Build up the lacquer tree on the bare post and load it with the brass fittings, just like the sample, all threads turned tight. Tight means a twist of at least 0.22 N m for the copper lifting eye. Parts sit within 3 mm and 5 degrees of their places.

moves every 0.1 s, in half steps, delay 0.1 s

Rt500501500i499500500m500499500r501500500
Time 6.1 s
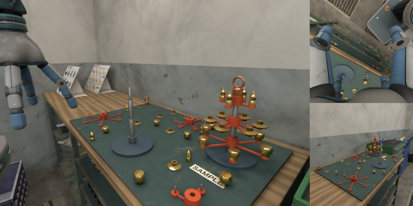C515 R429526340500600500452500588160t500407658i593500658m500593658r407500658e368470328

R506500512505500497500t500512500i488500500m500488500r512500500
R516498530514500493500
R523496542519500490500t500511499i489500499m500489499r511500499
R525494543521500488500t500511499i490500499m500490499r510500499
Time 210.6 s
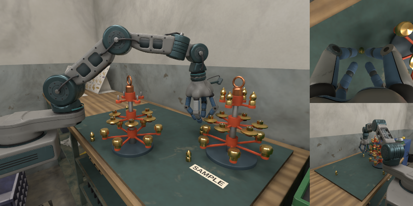C515 R551563418516599504453511413034t500473657i526500657m500527657r474500657e470486409

hold
R500502500
hold
hold
R500506500
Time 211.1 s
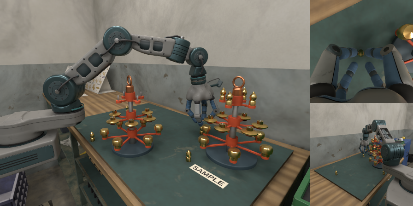C515 R551564418516599505454512412034t500473657i526500657m500527657r474500657e470486409

R502514500
R501526502500498498500
R501532502t500505500i495500500m500495500r505500500
R500532500
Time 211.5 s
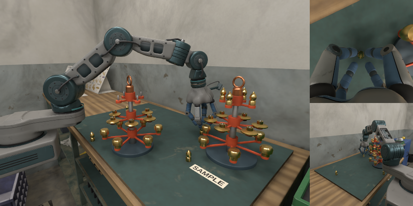C515 R551568418517598505455512412034t500474657i526500657m500527657r474500657e470487409

R500526498t500505500i495500500m500495500r505500500
R500518500t500505500i495500500m500495500r505500500
R500510500t500505500i495500500m500495500r505500500
R500504500t500505500i495500500m500495500r505500500
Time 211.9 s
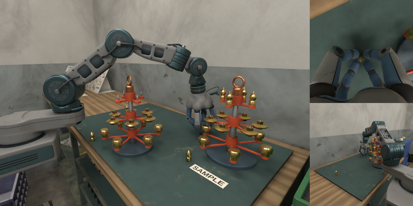C515 R551573418517598505455512412019t500481658i519500658m500519658r481500657e471488409

Rt500505500i495500500m500495500r505500500
Rt500501500i495500500m500497500r499500500
Rt500503498i495500497m500494497r505500497
Rt500507496i489500494m500489494r512500494
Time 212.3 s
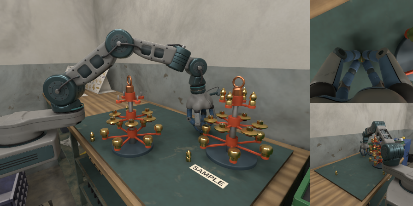C515 R551573418517598505455512412015t500483658i516500658m500517658r482500658e471488409

hold
Rr511500495
hold
R498498500
R496484499500498500500
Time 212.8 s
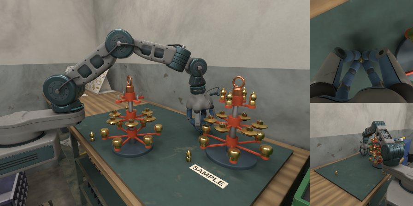C515 R551573418517598505455512412013t500484657i516500657m500516657r484500657e471488409

R491466496500492500500
R473450485500488502500
R452440475500484502500
R436434465500484502500t500508496i488500493m500488493r512500493
